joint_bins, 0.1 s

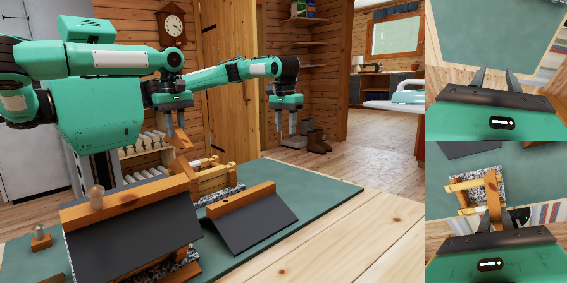R joints 109 7 -96 90 -70 87 -93, 523 87 986, -1 0 -100, -9 -100 1, 23. L joints 110 55 -110 80 101 -89 -72, 656 443 942, 0 0 -100, -100 8 0, 46. Torso joints 514. Camera 1182 -295 1151, -76 60 -26, 63 77 -8

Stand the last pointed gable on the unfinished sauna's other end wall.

126 117 128 115 128 129 126 0 128 128 128 128 128 128 128 107 128
